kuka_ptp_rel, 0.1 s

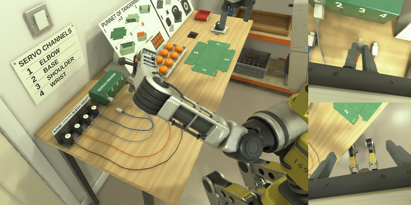R joints 146 1 -133 50 -25 105 -146, 457 -68 280, 0 0 -100, 0 -100 0, 110. L joints -43 136 33 91 99 -61 70, 545 367 41, 35 24 -91, 57 -82 0, 13. Torso joints 221. Base. Camera -168 590 711, 63 -29 -72, -45 -89 -4

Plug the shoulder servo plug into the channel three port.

R: PTP_REL {A1 0.09, A2 0.08, A3 0.01, A4 0.16, A5 0.01, A6 -0.05, A7 0.03}
L: PTP_REL {A1 -0.88, A2 0.07, A3 0.26, A4 -1.98, A5 0.48, A6 0.11, A7 -1.63}
L: GRIP(0.0)
